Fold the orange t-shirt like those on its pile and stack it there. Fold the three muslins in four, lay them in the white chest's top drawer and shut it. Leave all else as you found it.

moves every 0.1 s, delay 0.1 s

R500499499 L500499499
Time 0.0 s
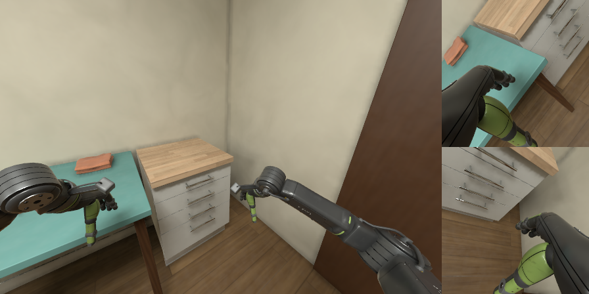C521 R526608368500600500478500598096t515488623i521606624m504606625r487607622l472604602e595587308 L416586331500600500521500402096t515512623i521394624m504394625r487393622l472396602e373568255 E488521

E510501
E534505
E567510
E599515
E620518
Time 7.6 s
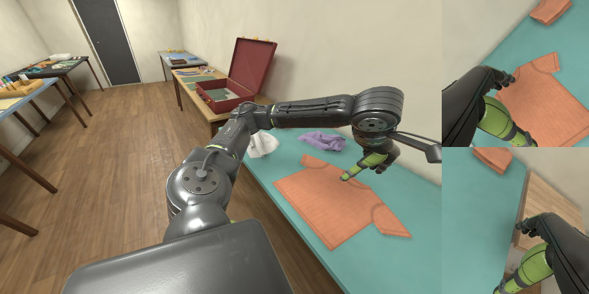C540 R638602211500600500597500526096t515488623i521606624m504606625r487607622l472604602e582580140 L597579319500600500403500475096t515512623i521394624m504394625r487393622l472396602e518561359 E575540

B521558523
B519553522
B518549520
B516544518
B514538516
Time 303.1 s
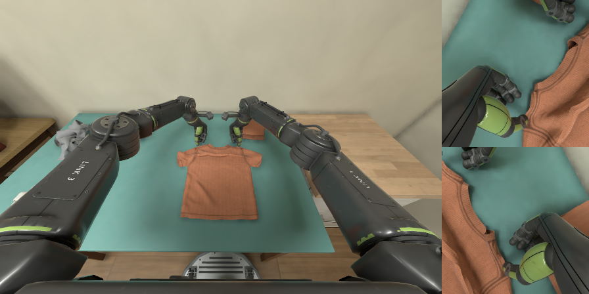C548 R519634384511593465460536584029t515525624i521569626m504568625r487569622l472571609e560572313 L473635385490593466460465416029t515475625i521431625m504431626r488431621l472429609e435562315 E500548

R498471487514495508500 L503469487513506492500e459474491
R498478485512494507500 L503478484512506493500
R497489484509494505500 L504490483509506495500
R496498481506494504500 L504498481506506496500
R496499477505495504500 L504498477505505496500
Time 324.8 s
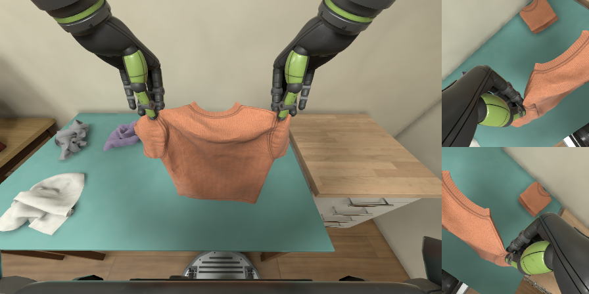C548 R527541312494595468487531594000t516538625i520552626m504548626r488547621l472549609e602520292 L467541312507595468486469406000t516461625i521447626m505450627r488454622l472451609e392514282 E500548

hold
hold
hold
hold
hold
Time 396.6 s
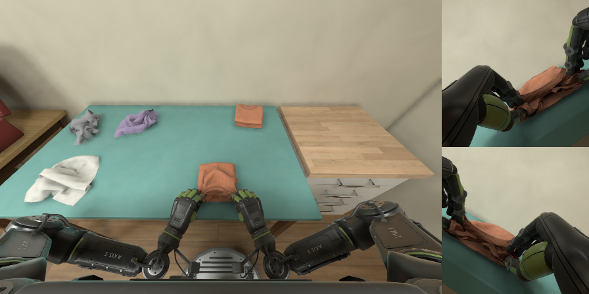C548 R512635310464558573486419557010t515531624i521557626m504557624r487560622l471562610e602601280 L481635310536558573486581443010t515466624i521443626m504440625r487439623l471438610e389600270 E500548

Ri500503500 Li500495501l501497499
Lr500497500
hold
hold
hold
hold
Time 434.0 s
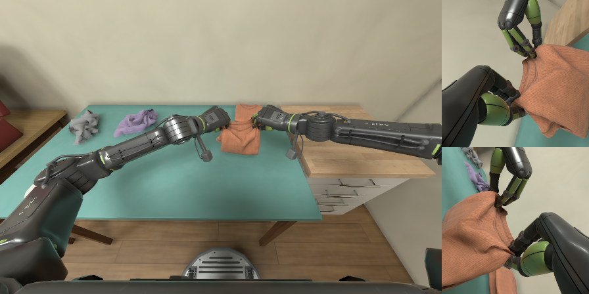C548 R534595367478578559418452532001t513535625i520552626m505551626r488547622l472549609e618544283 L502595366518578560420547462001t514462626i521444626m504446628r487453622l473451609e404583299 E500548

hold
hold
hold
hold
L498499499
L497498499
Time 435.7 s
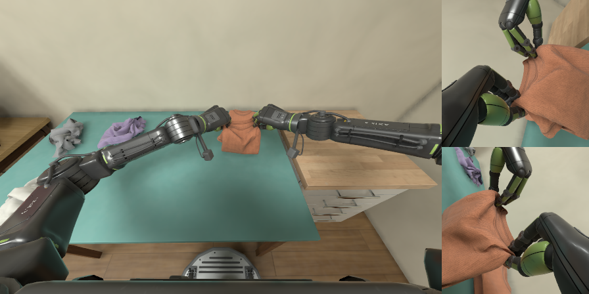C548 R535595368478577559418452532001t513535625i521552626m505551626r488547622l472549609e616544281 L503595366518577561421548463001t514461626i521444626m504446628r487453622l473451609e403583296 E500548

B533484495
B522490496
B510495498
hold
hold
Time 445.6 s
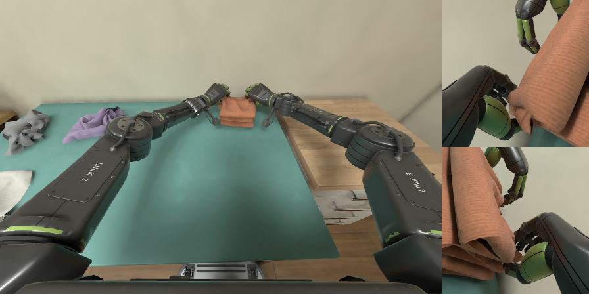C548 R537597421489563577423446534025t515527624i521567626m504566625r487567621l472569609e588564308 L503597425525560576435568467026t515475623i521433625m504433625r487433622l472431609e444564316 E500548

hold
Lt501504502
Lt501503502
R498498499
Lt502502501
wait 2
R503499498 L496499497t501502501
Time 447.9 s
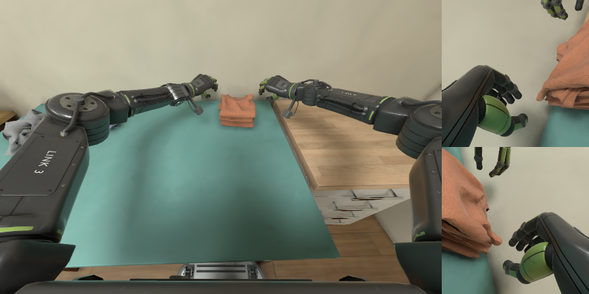C548 R551586412488572568424449541024t515527624i521566626m504566625r487567621l472569609e599546302 L488586420524569568433563460025t515473625i521433625m504433625r487433622l472431609e426549314 E500548

R502486492495500500500 L494486491496500501500
R502486491495500500500 L495486491496500500500
R501486491496500500500 L496487491495500500500
R501486491496500501500 L497487490495500501500
R500488493497500501500 L499488492
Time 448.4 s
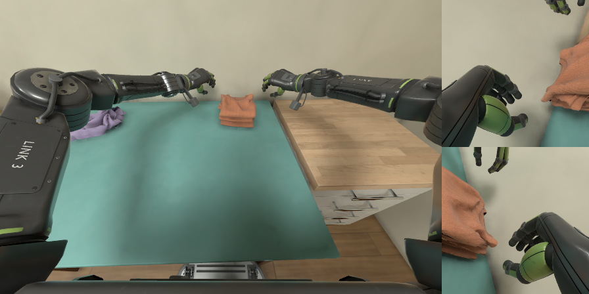C548 R552579408488578562425452545024t515527624i521566626m504566625r487567621l472569609e600535299 L485580416523575562433558455025t515473625i521433625m504433625r487433622l472431609e424537312 E500548

R500492495498500500500 L499492494498500500500
R499496497 L498496496e502495500
L499498498e502499501
R499498499 Le502501501
hold
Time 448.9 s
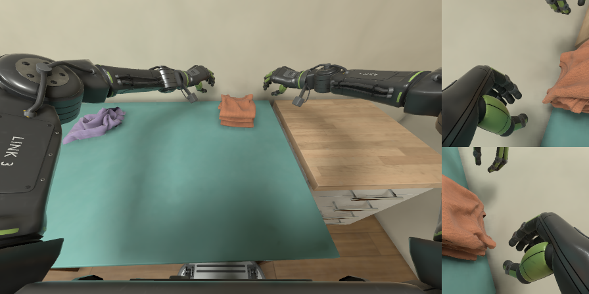C548 R552577406487579560425453546024t515527624i521566626m504566625r487567621l472569609e600531298 L485577414523577560433557453025t515473625i521433625m504433625r487433622l472431609e424531311 E500548

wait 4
L500499498
hold
hold
L499499498
hold
B499499500
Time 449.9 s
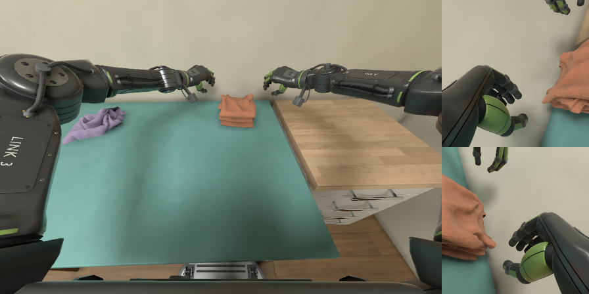C548 R552577406487579560425453546024t515527624i521566626m504566625r487567621l472569609e600531298 L485577414523577560433557453025t515473625i521433625m504433625r487433622l472431609e424531311 E500548

B495494500
L500498498 B490488501
R502498497500500500500 B485482501
B480477501
B475471501
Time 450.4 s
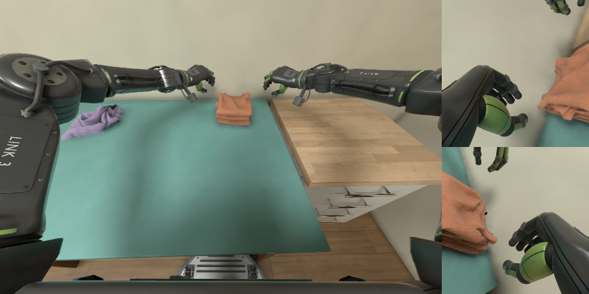C548 R553577405488579560425453547024t515527624i521566626m504566625r487567621l472569609e601531297 L485577413523577560433557453025t515473625i521433625m504433625r487433622l472431609e425531310 E500548

B471466502
B468461502
B464458502
B461454502
B459451502
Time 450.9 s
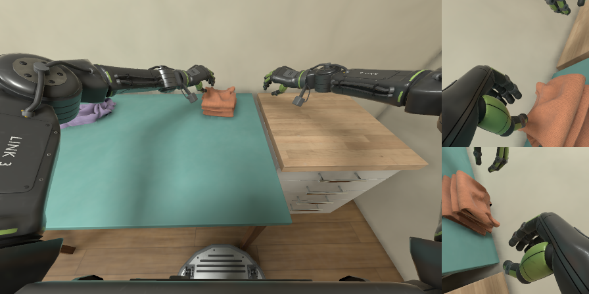C548 R552577406488579559425453546024t515527624i521566626m504566625r487567621l472569609e598531300 L485577414523577560433557453025t515473625i521433625m504433625r487433622l472431609e422531312 E500548

B457448502
B455447502
B455447503
B455447503
B456448502
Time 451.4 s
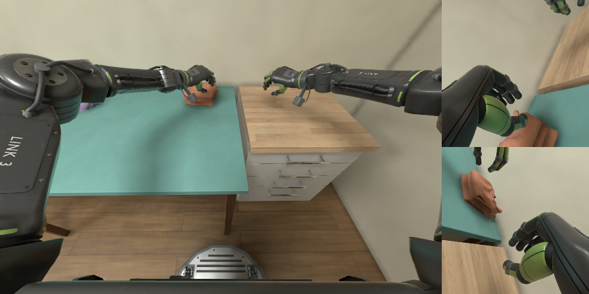C548 R552577406487579560425453546024t515527624i521566626m504566625r487567621l472569609e597531301 L485577414523577560433557453025t515473625i521433625m504433625r487433622l472431609e421531313 E500548

B456448502
B459451503
B461454502
B464457502
B467460502
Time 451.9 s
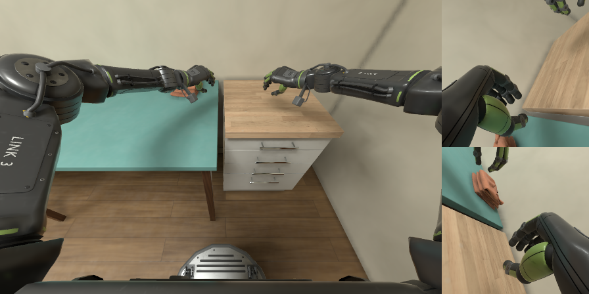C548 R552577406487579560425453546024t515527624i521566626m504566625r487567621l472569609e599531299 L485577414523577560432557453025t515473625i521433625m504433625r487433622l472431609e424531311 E500548

B471466502
B474471501
B479476501
B485481501
B489487501
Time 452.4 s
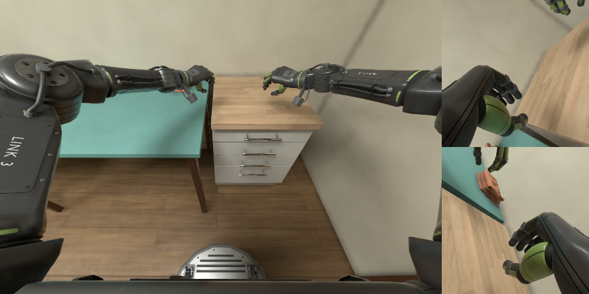C548 R552577406487579560425453546024t515527624i521566626m504566625r487567621l472569609e598531300 L485577414523576560433557453025t515473625i521433625m504433625r487433622l472431609e423531312 E500548

B494493500
hold
hold
hold
hold
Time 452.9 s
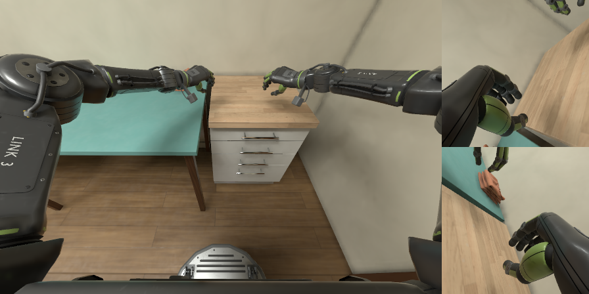C548 R552577406488579559425453546024t515527624i521566626m504566625r487567621l472569609e599531298 L485577414523577560433557453025t515473625i521433625m504433625r487433622l472431609e424531311 E500548

hold
hold
hold
hold
R499501490499503502500t500489500i500511500m500511500r500511500l500511500 L495498494499500500500
R499504480499506505500 L490496489498501501500e491492495
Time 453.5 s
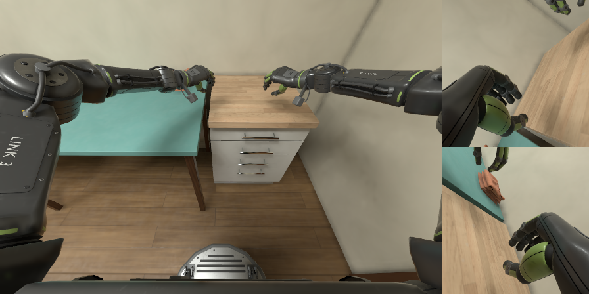C548 R552577406487579560425453546024t515527624i521566626m504566625r487567621l472569609e600531298 L485577414523577560433557453025t515473625i521433625m504433625r487433622l472431609e424531311 E500548

R500507471499508509500m500510500l500510500 L484494484497501501500
R500512466499510511500 L481494481495502501500
R499516466501510511500 L481494480495502501500e491480488
R499517470502510511500 L481494481495502502500e490483488
R500519473503510511500 L481496481494502502500e492483488
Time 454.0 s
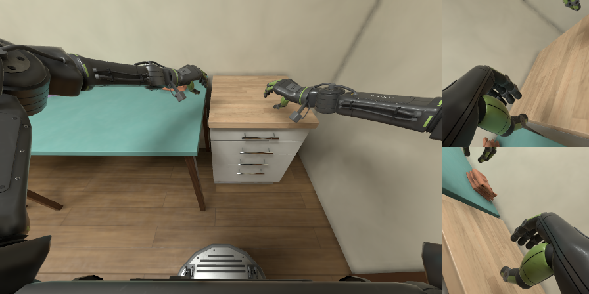C548 R552583391484578561442443557046t515516624i521577626m504578625r487578621l472580609e614540287 L477575406523581555430553451025t515473625i521433625m504433625r487433622l472431609e417523306 E500548

R500521474505510511500 L481495482494501502500e492484489
R500525474507510511500e510552478 L481496482494501502500e490488489
R500528475509509510500e505547480 L482496482495502502500e488491489
R499530478510508510500 L482496482495502502500e487494489
R498533482510508510500 L481495482494502502500e486495488
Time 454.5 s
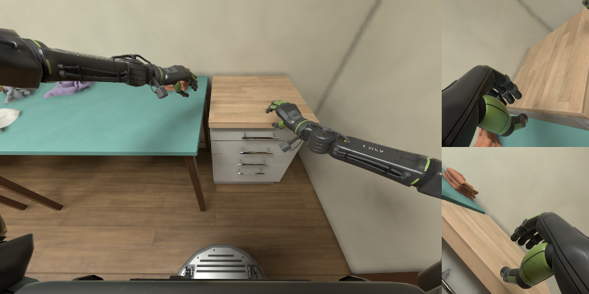C548 R553596378482567572466427560047t515516624i521577626m504578625r487578621l472581609e622567275 L467573396521587545427545448025t515473625i521433625m504433625r487433622l472431609e410516299 E500548

R497534486511508508500 L480495481493502502500e485495487
R497535490511509507500 L480496479493501502500e484495486
R497538494512509507500 L480496477494501502500e482497484
R498540495513509506500 L479497474493502502500e481499483
R498540496513509504500 L477496473492502502500e480499482
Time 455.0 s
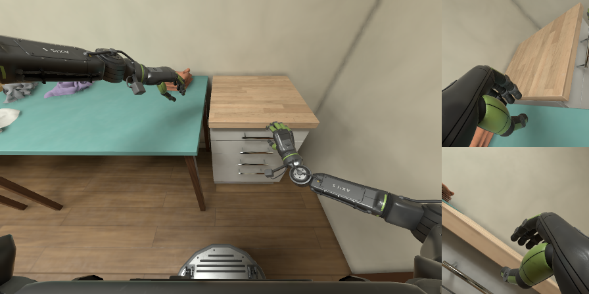C548 R553614372486548587488412546047t515516624i521577626m504578625r487578621l472581609e617588271 L456572385519592535424536446025t515473625i521433625m504433625r487433622l472431609e401513291 E500548

R497538498512508503500 L476496472492502502500e480500481
R497533506510507502500 L475495472491502501500e481502482
R498528513509506501500 L475495474489502501500e484504484
R499520517506505501500 L479495480491502501500e488504489
R500512516503503500500 L486496486494502501500e491505493
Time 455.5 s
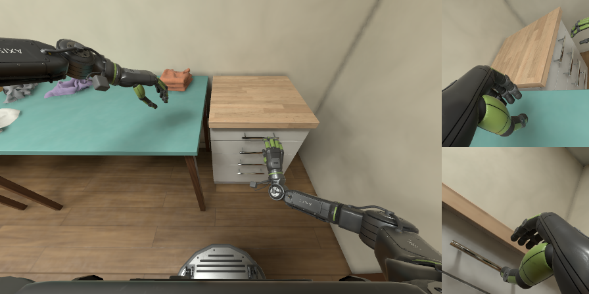C548 R552633375497527596499404527047t515516624i521577626m504578625r487578621l472581609e600606275 L443570369517597518421525444025t515473625i521433625m504433625r487433622l472431609e390514280 E500548

R501504510 L493497492496501500500
R500501503500501500500
hold
R501499499
hold
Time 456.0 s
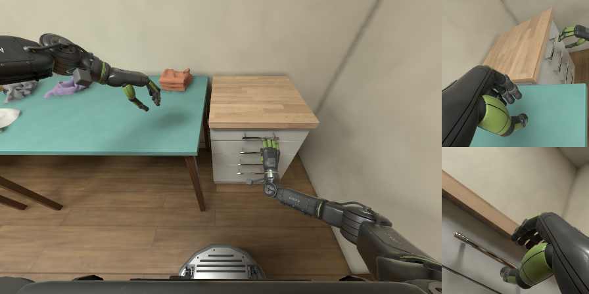C548 R552636379499524597500403524047t515516624i521577626m504578625r487578621l472581609e594609278 L439570365517598512420521443025t515473625i521433625m504433625r487433622l472431609e388516278 E500548

hold
R502499500 L501499500
L502499500
hold
hold
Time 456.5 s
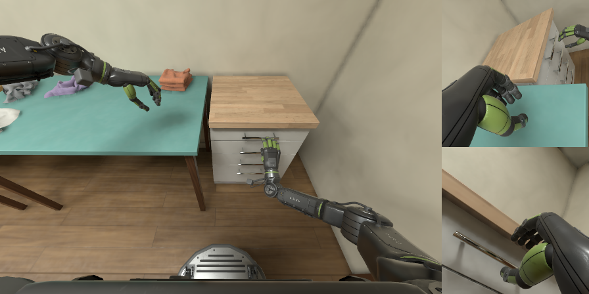C548 R553636380500524597500403524047t515516624i521577626m504578625r487578621l472581609e594608278 L439570366517598512420521443025t515473625i521433625m504433625r487433622l472431609e388516279 E500548

R501499499
hold
R500500501
R500500504
R499500508
R499500510
R499501511
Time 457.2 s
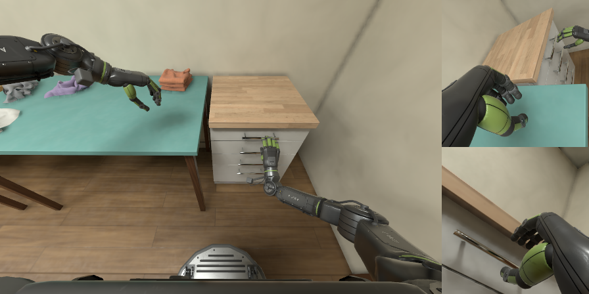C548 R552637382500524597500403524047t515516624i521577626m504578625r487578621l472581609e593609279 L440570366517598512420521443025t515473625i521433625m504433625r487433622l472431609e388516279 E500548

R500501512
R500501513
R499501513
R499502512
R499501512
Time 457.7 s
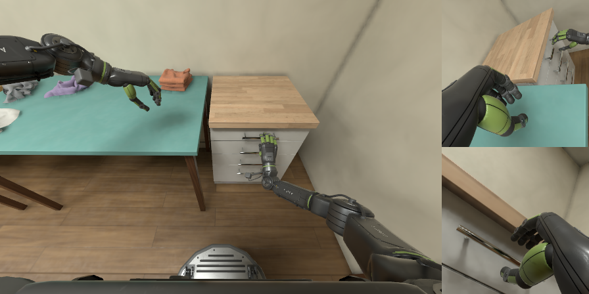C548 R552638390499524597500403524047t515516624i521577626m504578625r487578621l472581609e587609284 L440570366517598512420521443025t515473625i521433625m504433625r487433622l472431609e388516278 E500548

R499501510
R500501507
R500499504
hold
hold
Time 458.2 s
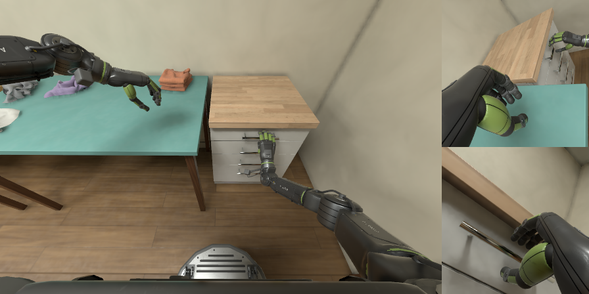C548 R552639394500524597500403524047t515516624i521577626m504578625r487578621l472581609e582609287 L440570366517598512420521443025t515473625i521433625m504433625r487433622l472431609e388516278 E500548

hold
Rt500506500i500494500m500495500r500495500l500495500
hold
Ri500494500l500495500
Rt500504500i500494500m500496500r500495500l500495500
Rt500504500i500494500m500496500r500495500l500495500
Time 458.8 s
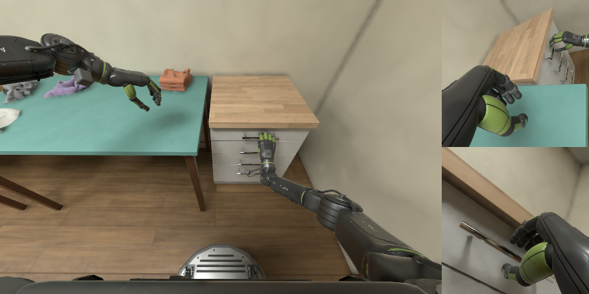C548 R552639394500524597500403524035t515522624i521571626m504573625r487573621l472575609e582609287 L439570366517598512420521443025t515473625i521433625m504433625r487433622l472431609e388516278 E500548

Ri500494500m500496500r500495500l500495500
Rt500504500i500494500m500496500r500495500l500495500
Rt500504500i500494500m500496500r500495500l500495500
Rt500504500i500494499m500496500r500495500l501495500
Rt500505500i500493499m500496500r500495500l501495500
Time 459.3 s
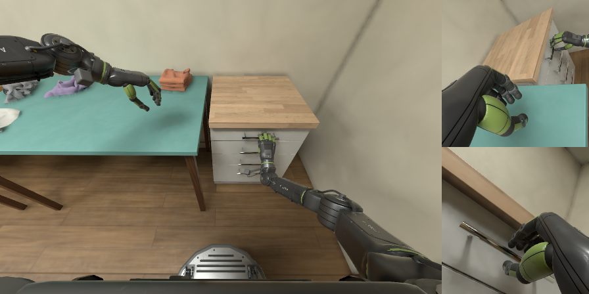C548 R552639394500524597500403524022t515527624i521562626m504567625r487565621l472567609e582609287 L440570366517598512420521443025t515473625i521433625m504433625r487433622l472431609e388516278 E500548

Rt500505500i500494500m500496500r500495500l500495500
Rt500505500m500496500r500495500l500495500
Rt500505500i500501500m500496500r500495500l500495500
Rt499500500m500496500r500495500l500495500
Rm500496500r500495500l500495500
